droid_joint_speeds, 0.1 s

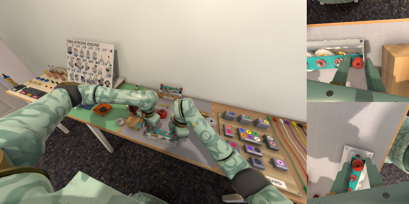R joints 49 2 -54 92 155 150 61, 435 6 61, -1 1 -100, -87 -48 1, 31. L joints 78 39 -90 110 102 -101 86, 435 157 61, 0 1 -100, 29 96 1, 30. Torso joints 302. Base. Head 20 45. Camera 157 28 560, 66 24 -71, 34 -94 0

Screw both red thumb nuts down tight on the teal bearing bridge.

[-0.08, -0.02, 0.10, -0.04, 0.01, -0.08, -2.15, 0.72, 0.08, -0.01, -0.14, -0.03, -0.04, 0.16, 2.09, 0.73, 0.011, 0.000, 0.000, 0.00, 0.00, 0.00]
